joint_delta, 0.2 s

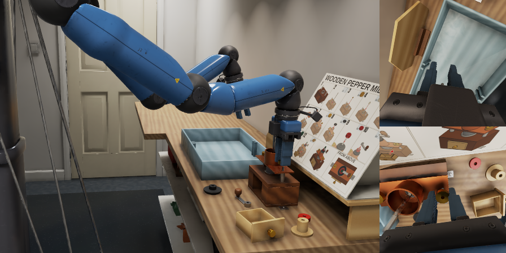R joints -20 50 49 0 -99 -165, 660 -2 142, -1 0 -100, 8 -100 0, 26. L joints 18 35 86 9 -106 -91, 649 364 202, 29 -7 -96, -93 -24 -26, 25. Torso joints 774. Base. Camera 192 -1075 505, 17 96 -23, 99 -17 2

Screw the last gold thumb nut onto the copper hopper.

R501504483500514499474 B500500500
